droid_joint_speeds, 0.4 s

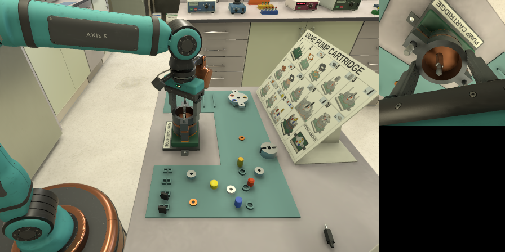R joints -17 -4 106 0 78 -37, 587 162 90, 0 0 -100, -81 59 0, 76. Camera 609 -406 496, -1 78 -63, 100 0 -1

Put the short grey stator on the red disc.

[0.00, 0.00, 0.00, 0.00, 0.00, 0.00, 0.17]
